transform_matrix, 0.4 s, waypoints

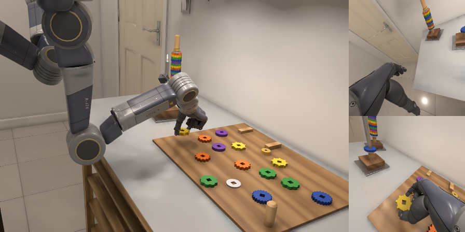R 427 -374 59, 12 33 -94, 94 -35 0, 28, tips 15 15 124, 15 73 125, 6 43 69, -10 40 61, -21 40 55. L 489 163 240, 0 0 -100, -100 0 0, 96, tips 15 12 123, 21 -106 124, 4 -106 125, -13 -107 122, -28 -104 102. Base. Camera -505 -727 501, 86 36 -37, 40 -91 5
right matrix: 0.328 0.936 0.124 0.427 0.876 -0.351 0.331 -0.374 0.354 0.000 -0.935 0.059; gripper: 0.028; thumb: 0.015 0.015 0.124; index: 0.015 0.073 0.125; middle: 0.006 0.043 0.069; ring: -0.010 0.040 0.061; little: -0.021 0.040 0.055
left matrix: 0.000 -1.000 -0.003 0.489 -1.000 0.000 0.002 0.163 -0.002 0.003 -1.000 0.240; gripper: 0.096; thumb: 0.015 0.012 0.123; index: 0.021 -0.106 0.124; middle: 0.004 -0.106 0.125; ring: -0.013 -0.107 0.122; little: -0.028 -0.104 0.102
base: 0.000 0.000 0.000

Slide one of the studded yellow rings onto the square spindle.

right matrix: 0.435 0.885 0.166 0.467 0.827 -0.465 0.316 -0.342 0.357 0.000 -0.934 0.144; gripper: 0.013; thumb: 0.016 0.031 0.122; index: 0.017 0.059 0.122; middle: 0.006 0.043 0.064; ring: -0.010 0.042 0.058; little: -0.021 0.040 0.053
left matrix: 0.000 -1.000 -0.002 0.489 -1.000 0.000 0.001 0.163 -0.001 0.002 -1.000 0.240
